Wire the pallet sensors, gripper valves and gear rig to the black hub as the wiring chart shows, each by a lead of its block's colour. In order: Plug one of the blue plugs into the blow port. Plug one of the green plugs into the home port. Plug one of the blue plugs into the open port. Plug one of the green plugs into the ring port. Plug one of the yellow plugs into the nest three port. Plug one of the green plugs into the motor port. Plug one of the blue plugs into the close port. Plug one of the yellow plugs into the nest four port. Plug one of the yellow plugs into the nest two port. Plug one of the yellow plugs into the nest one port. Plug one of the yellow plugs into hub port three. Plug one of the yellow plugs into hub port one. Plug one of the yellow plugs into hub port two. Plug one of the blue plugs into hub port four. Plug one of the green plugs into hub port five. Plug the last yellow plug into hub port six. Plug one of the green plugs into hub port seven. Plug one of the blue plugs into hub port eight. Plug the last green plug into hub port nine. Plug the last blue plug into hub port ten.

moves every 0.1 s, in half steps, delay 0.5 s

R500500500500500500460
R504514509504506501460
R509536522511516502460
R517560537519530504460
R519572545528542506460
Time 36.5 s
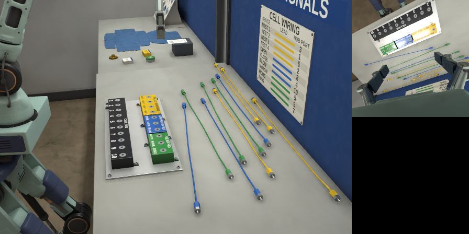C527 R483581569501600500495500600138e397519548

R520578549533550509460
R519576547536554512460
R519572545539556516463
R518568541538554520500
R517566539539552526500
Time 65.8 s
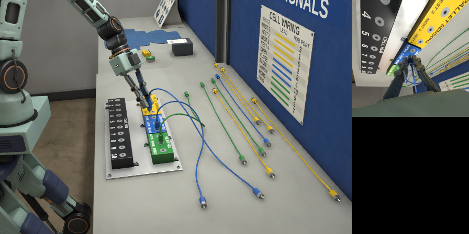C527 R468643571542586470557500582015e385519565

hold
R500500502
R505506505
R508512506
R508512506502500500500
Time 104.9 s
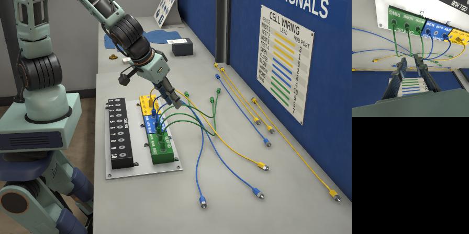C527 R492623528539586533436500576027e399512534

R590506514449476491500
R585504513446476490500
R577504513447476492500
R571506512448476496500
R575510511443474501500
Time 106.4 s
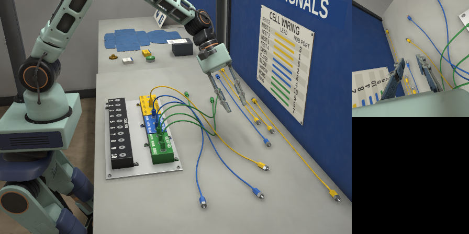C527 R544631536537575446408538490040e448532547

R530552503481496508500
R515528501
R506510499498498500500
R502502500
hold
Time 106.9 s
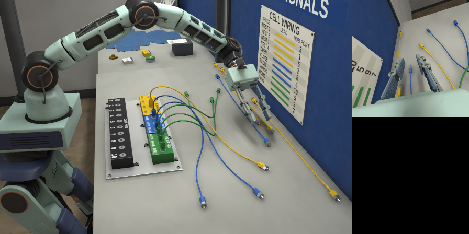C527 R563646540528552420405502468040e471570565

hold
hold
hold
R508520498500500500490
R514542499500502500500
R512554499
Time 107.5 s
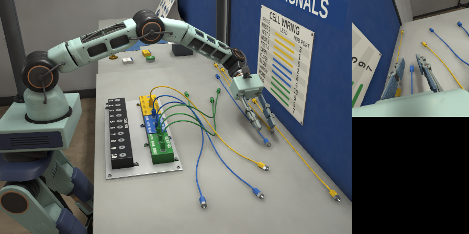C527 R565650540528550418406500467040e472576566

R506552501
R502538501
R500528502
R500514502
R500506500
hold
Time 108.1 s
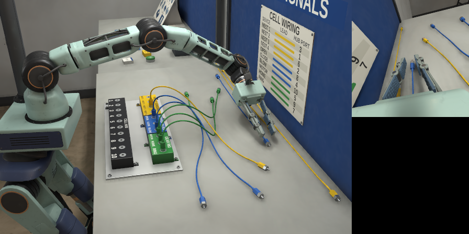C527 R567659540527550418405500468030e475586567

hold
hold
R500506500500502502471
hold
hold
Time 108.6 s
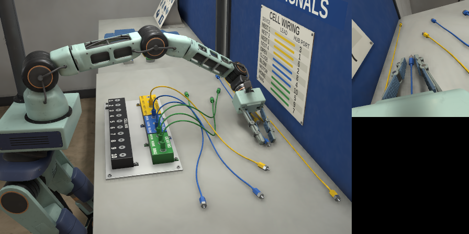C527 R567663540528550418405500468029e475589568

hold
hold
hold
hold
hold
R497486497
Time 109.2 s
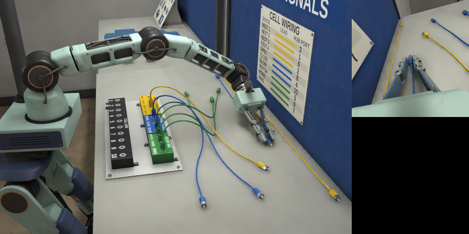C527 R567663540527550418405500469016e475590568

R496462493
R496432484502500500500e493434477
R494416475506500499500
R491402461516502498500
R488398449527502500500
R485404434533502501500
